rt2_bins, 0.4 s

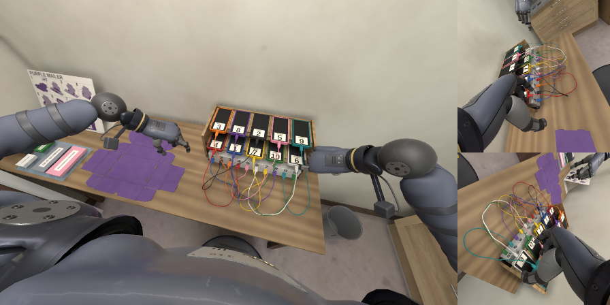R 424 -203 252, 46 -19 -87, 0 98 -22, 47, tips 15 4 123, 15 90 124, 6 44 74, -10 40 66, -21 39 60. L 379 274 250, 2 -5 -100, -34 94 -5, 47, tips 15 -4 124, 15 -89 124, 6 -43 74, -10 -41 66, -22 -39 59. Base. Head 14 55. Camera 119 17 691, 56 14 -82, 24 -97 0

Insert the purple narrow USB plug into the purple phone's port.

0 116 70 134 139 173 121 130 128 128 128 128 128 128 128 128 128 128 128 128 128 128 128 127 129 128 128 127 129 130 128 128 128 128 128 128 128 128 128 128 128 128 128 128 128 128 128 128 128 128
